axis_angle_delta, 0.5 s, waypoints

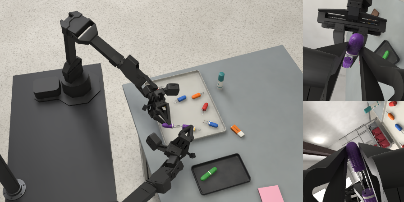R 476 9 205, 55 83 -8, -27 9 -96, 17. L 406 36 219, 34 -93 -15, -16 11 -98, 17. Camera 262 -794 1433, 6 61 -79, 99 -16 -4

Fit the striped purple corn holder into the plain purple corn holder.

right position: 0.0 0.0 0.0; gripper: 1.2
left position: 0.4 -0.1 0.0; gripper: 1.2
